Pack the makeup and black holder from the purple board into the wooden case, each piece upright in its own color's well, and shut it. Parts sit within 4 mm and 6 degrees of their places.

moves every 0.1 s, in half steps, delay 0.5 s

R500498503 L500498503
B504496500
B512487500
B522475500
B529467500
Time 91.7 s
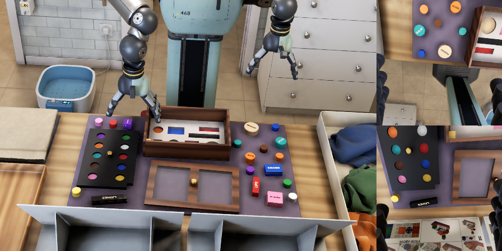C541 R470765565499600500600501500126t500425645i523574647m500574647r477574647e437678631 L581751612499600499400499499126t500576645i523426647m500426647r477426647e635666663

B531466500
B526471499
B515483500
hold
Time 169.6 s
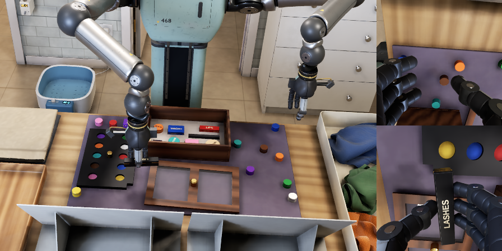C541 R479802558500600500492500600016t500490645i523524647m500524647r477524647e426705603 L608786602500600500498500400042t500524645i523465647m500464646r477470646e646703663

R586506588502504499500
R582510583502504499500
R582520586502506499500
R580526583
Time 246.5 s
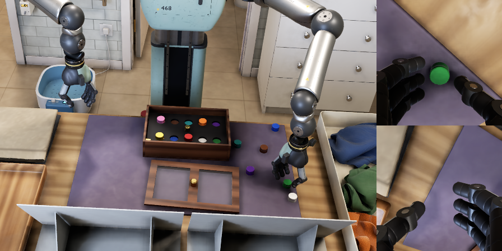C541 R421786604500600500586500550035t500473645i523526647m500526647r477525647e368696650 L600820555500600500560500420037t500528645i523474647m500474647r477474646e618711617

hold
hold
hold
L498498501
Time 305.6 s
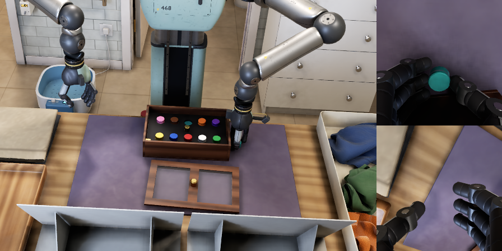C541 R421786604500600500586500550035t500473645i523526647m500526647r477525647e368696650 L561823602500600500480500402023t500521645i523482647m500480647r477482647e621714620

L500412503
L492420506500506500500
L478440511500516500500
L461462514500530500500e468472477
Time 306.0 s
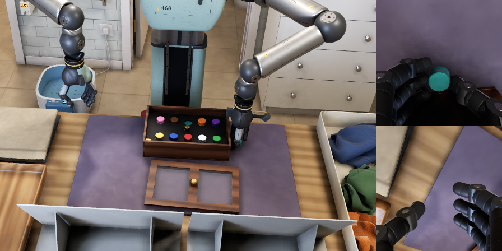C541 R421786604500600500586500550035t500473645i523526647m500526647r477525647e368696650 L561817602500600500480500402023t500521645i523482647m500480647r477482647e622710621

L446476518500542500500
L440490523502546499500
L439498526500546500500
L439502526501546502500
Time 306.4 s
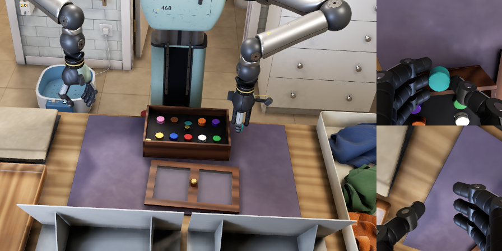C541 R421786604500600500586500550035t500473645i523526647m500526647r477525647e368696650 L558801604500600500474499403023t500521645i523482647m500480647r477482647e623702622

L439506526501546502500
L439510526501548502500
L440512523498546501500e429502468
L438516524498546501500
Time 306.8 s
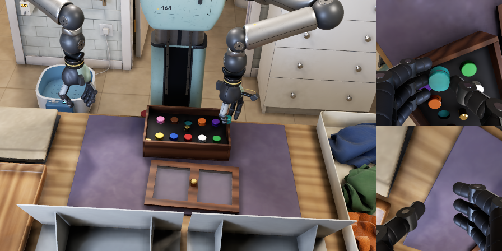C541 R421786604500600500586500550035t500473645i523526647m500526647r477525647e368696650 L547798607500600500448500414023t500521645i523482647m500480647r477482647e615699616

L439518526501546502500
L442522523501544502500
L447528522500542503500
L463532518498530501500
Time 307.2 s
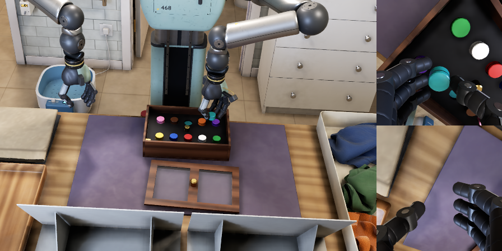C541 R421786604500600500586500550035t500473645i523526647m500526647r477525647e368696650 L534800612500600501422500438023t500521645i523482647m500480647r477482647e602700608

L480532510500516500500
L494520505
hold
L504500502498500501500
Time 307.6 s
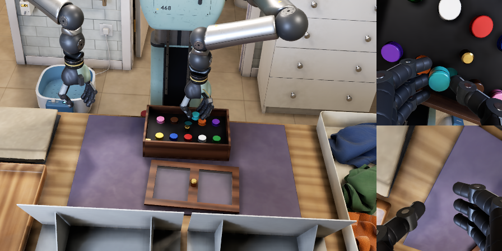C541 R421786604500600500586500550035t500473645i523526647m500526647r477525647e368696650 L519806617500600501404500471023t500521645i523482647m500480647r477482647e583703601

hold
hold
L500500503
L500504503
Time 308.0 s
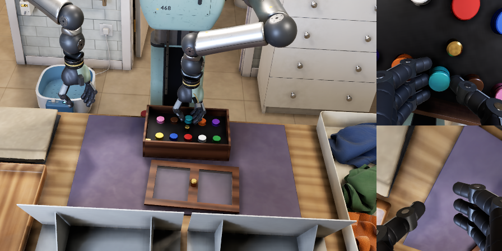C541 R421786604500600500586500550035t500473645i523526647m500526647r477525647e368696650 L516810618500600501402500478023t500521645i523482647m500480647r477482647e579707600

L502506503
L502508503
L502508503
L501506502
